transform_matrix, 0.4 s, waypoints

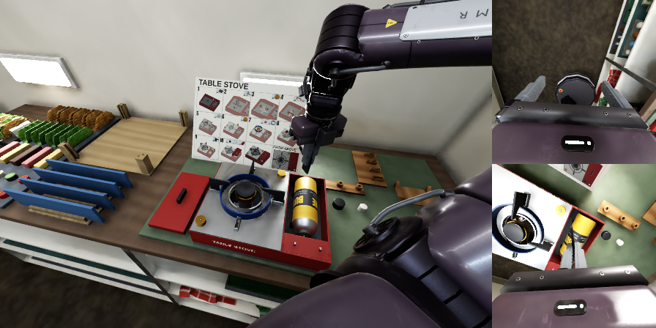R 335 -399 200, 1 -1 -100, -31 -95 0, 3. L 354 448 163, 0 0 -100, 71 -71 0, 110. Base. Head -36 43. Camera 120 -48 539, 59 -43 -68, -59 -81 0
right matrix: 0.952 -0.307 0.006 0.335 -0.307 -0.952 -0.006 -0.399 0.007 0.004 -1.000 0.200; gripper: 0.003
left matrix: 0.706 0.708 -0.004 0.354 0.708 -0.706 0.002 0.448 -0.002 -0.004 -1.000 0.163; gripper: 0.110
base: 0.000 0.000 0.000
head: -0.627 0.751

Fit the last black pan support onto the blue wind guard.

right matrix: 0.757 -0.654 -0.001 0.342 -0.654 -0.757 0.004 -0.244 -0.003 -0.002 -1.000 0.198; gripper: 0.000
left matrix: 0.706 0.708 -0.005 0.354 0.708 -0.706 0.002 0.448 -0.002 -0.005 -1.000 0.163
